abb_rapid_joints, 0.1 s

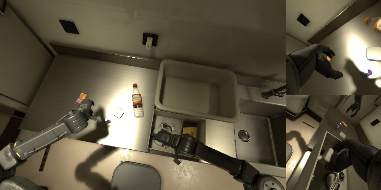R joints 91 51 -98 125 86 -47 2, 409 -62 883, 0 0 -100, 29 96 0, 41, tips 13 13 105, 20 66 106, 5 66 105, -9 36 47, -19 35 42. L joints 122 73 -120 123 64 -74 75, 490 322 946, -1 -1 -100, -93 -36 1, 55, tips 12 -6 105, 20 -74 105, 5 -73 105, -8 -34 55, -18 -33 50. Torso joints 631. Base. Camera 333 52 1666, 38 2 -92, 17 -98 5
T_ROB_R: MoveAbsJ [91.3,51.1,-97.7,125.4,85.6,-46.8,1.8], vmax, fine, tool0;
T_ROB_R: g_MoveTo 40.9;
T_ROB_R: Set_thumb [13.0,12.9,104.5];
T_ROB_R: Set_index [19.8,66.5,105.5];
T_ROB_R: Set_middle [5.3,66.4,105.3];
T_ROB_R: Set_ring [-8.9,35.8,47.0];
T_ROB_R: Set_little [-18.5,35.3,42.4];
T_ROB_L: MoveAbsJ [122.2,72.6,-119.8,122.6,63.5,-73.7,74.6], vmax, fine, tool0;
T_ROB_L: g_MoveTo 55.2;
T_ROB_L: Set_thumb [12.2,-5.6,104.7];
T_ROB_L: Set_index [19.7,-73.6,105.4];
T_ROB_L: Set_middle [5.2,-73.2,105.4];
T_ROB_L: Set_ring [-8.0,-34.2,55.2];
T_ROB_L: Set_little [-18.0,-33.1,50.3];
Set_torso [630.9];
Set_base [0.0,0.0,0.0];

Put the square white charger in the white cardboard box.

T_ROB_R: MoveAbsJ [86.5,50.5,-101.0,123.6,80.5,-42.9,-0.1], vmax, fine, tool0;
T_ROB_R: g_MoveTo 26.2;
T_ROB_R: Set_thumb [14.2,31.8,100.6];
T_ROB_R: Set_index [18.9,56.6,104.3];
T_ROB_R: Set_middle [5.1,56.7,103.1];
T_ROB_R: Set_ring [-9.1,36.0,47.0];
T_ROB_R: Set_little [-18.1,34.9,42.7];
T_ROB_L: MoveAbsJ [117.0,67.8,-122.1,112.3,58.9,-78.0,91.0], vmax, fine, tool0;
T_ROB_L: Set_thumb [12.2,-5.3,104.7];
T_ROB_L: Set_index [19.6,-73.7,105.4];
T_ROB_L: Set_middle [5.2,-73.4,105.4];
T_ROB_L: Set_ring [-8.1,-34.2,54.6];
T_ROB_L: Set_little [-17.8,-33.1,50.4];
